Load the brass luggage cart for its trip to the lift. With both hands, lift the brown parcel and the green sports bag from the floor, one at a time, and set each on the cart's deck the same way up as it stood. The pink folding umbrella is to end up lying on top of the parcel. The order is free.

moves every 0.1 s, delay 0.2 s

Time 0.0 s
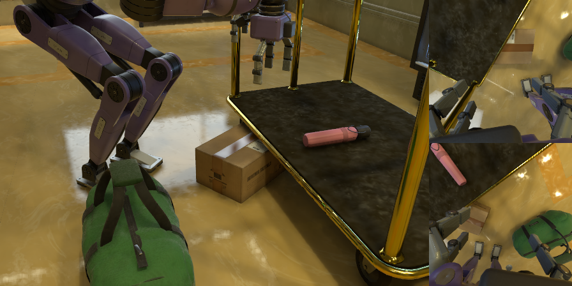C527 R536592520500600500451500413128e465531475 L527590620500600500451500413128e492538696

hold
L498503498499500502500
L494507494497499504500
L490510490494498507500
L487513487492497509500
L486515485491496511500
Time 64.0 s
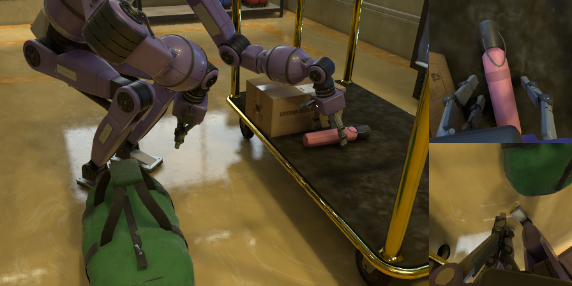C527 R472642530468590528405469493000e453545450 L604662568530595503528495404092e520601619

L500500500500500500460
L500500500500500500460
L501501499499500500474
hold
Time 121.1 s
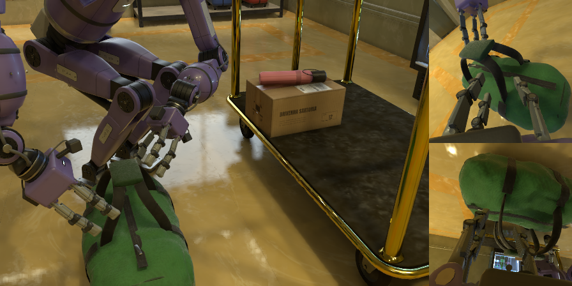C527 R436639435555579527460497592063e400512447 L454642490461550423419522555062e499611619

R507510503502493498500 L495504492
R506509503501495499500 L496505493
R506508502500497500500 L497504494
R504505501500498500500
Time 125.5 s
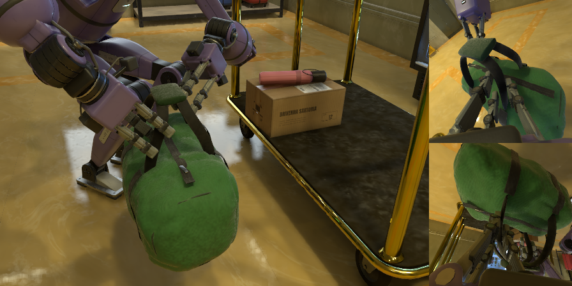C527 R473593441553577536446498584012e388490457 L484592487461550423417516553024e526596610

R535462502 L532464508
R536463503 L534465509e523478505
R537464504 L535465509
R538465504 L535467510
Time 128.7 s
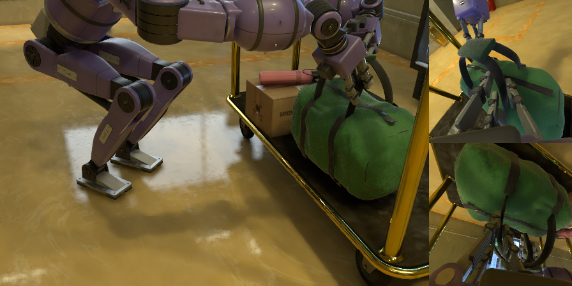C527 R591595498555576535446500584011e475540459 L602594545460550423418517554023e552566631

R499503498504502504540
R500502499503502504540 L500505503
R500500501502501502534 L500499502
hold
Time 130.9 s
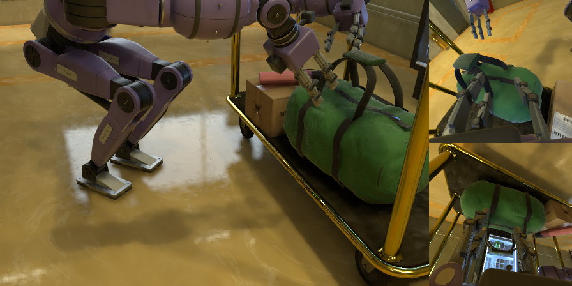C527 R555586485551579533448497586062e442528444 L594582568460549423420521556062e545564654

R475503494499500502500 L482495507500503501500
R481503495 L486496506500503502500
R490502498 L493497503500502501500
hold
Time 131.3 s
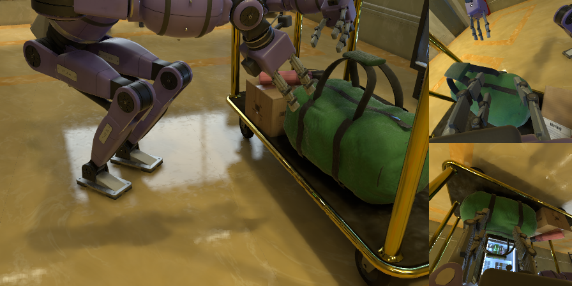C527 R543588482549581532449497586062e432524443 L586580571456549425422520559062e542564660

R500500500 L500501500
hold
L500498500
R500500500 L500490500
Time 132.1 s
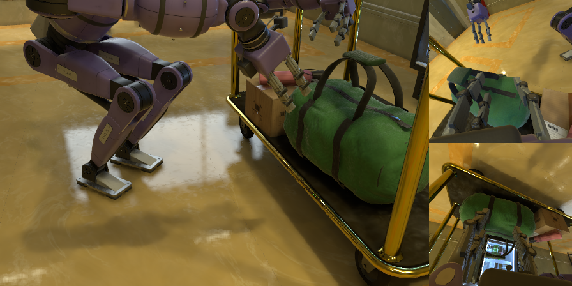C527 R542588481549581532449497586062e431524443 L586571571456549425422520559062e543561661

L501456499e510479499
L501461499e509480499
L501467499
L501473499
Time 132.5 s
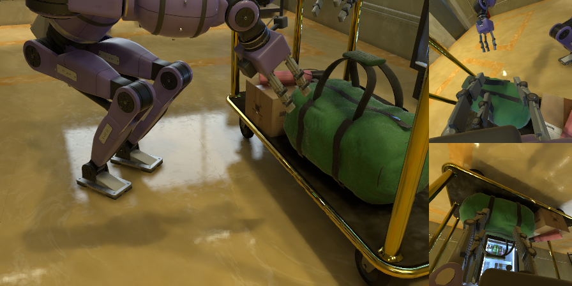C527 R542588481549581532449497586062e431524443 L586553571456550425422520559062e548553660

L501479500
L500489500
L500497500
hold
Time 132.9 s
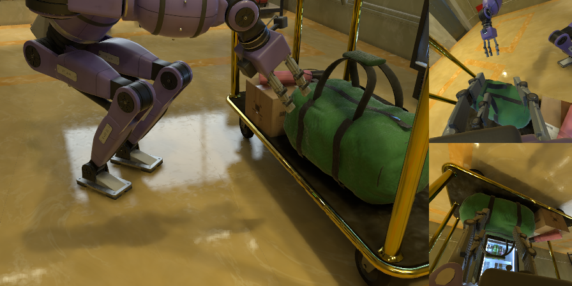C527 R542588481549581532449497586062e431524443 L586544570456550425422520559062e550549659

hold
hold
hold
hold
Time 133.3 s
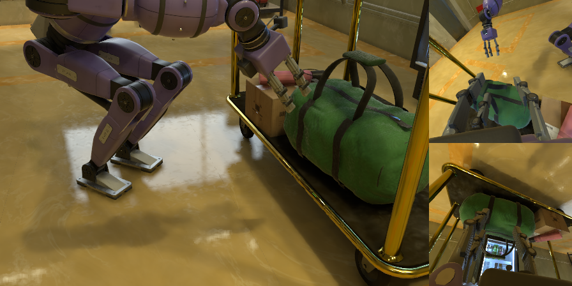C527 R542588481549581532449497586062e431524443 L586544570456549425422520559062e550549659

hold
hold
hold
hold
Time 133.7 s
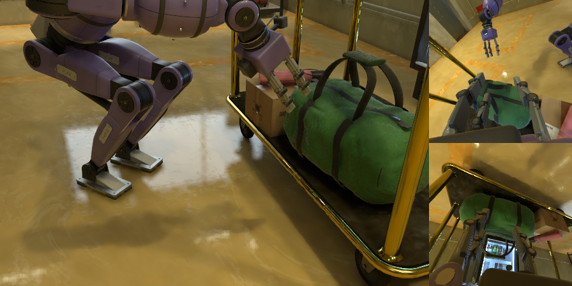C527 R542588481549581532449497586062e431524443 L586544570456549425422520559062e550549659

done
